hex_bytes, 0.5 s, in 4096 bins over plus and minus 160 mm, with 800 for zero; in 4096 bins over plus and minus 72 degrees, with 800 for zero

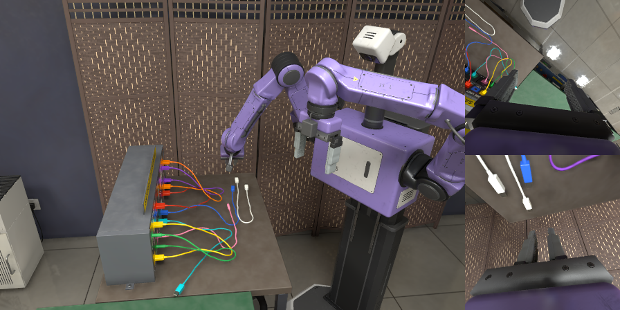R 4 711 1323, -4 79 61, -100 -1 -6, 24. L 215 411 778, 0 100 0, 59 0 -81, 94. Camera 821, 1 46 89, 100 -1 0

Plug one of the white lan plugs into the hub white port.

89B7228D3800800800BF7800800800800800800000
